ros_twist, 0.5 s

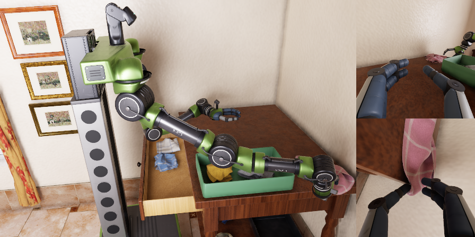R 828 -412 783, 72 49 -50, 41 28 87, 23, tips 0 -20 145, 12 20 146, -12 20 146. L 612 104 891, 82 -57 2, -57 -82 -8, 30, tips 0 24 146, 12 -23 147, -12 -23 147. Base. Camera 115 -1173 1542, 12 89 -43, 99 -16 -5

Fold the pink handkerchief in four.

right_twist: {linear: {x: -0.001, y: -0.003, z: -0.010}, angular: {x: 0.00, y: 0.00, z: 0.00}}
right_gripper: {position: 0.008}
right_thumb: {thumb_x: 0.000, thumb_y: 0.012, thumb_z: 0.002}
right_index: {index_x: 0.000, index_y: -0.014, index_z: 0.003}
right_middle: {middle_x: 0.000, middle_y: -0.014, middle_z: 0.003}
left_twist: {linear: {x: 0.000, y: 0.000, z: 0.000}, angular: {x: 0.00, y: 0.00, z: 0.00}}
left_gripper: {position: 0.030}
left_thumb: {thumb_x: 0.000, thumb_y: 0.000, thumb_z: 0.000}
left_index: {index_x: 0.000, index_y: 0.000, index_z: 0.000}
left_middle: {middle_x: 0.000, middle_y: 0.000, middle_z: 0.000}
cmd_vel: {linear: {x: 0.000, y: 0.000}, angular: {z: 0.000}}
